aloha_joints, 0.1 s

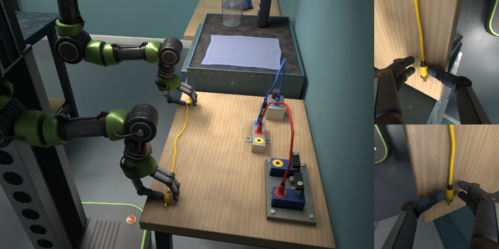R joints -3 -18 113 -5 -111 7, 374 -239 2, 41 -14 -90, 91 -1 41, 24, tips 0 9 135, 12 50 147, -12 51 147. L joints -5 -13 109 -7 -111 0, 407 220 2, 43 7 -90, -90 12 -42, 25, tips 0 -9 135, 12 -50 147, -12 -51 147. Torso joints 746. Base. Camera 491 -807 688, -5 79 -61, 100 6 -1
[-0.087, -0.230, 1.906, -0.119, -1.942, -0.003, 0.20, 0.000, -0.009, 0.135, 0.012, -0.050, 0.147, -0.012, -0.051, 0.147, -0.049, -0.308, 1.969, -0.095, -1.942, 0.115, 0.19, 0.000, 0.009, 0.135, 0.012, 0.050, 0.147, -0.012, 0.051, 0.147, 0.746, 0.000, 0.000, 0.000]

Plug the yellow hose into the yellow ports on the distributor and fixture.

[-0.087, -0.229, 1.903, -0.119, -1.941, -0.003, 0.08, 0.000, -0.004, 0.139, 0.012, -0.028, 0.147, -0.012, -0.029, 0.147, -0.048, -0.308, 1.968, -0.095, -1.942, 0.114, 0.23, 0.000, 0.004, 0.138, 0.012, 0.051, 0.147, -0.012, 0.051, 0.147, 0.746, 0.000, 0.000, 0.000]
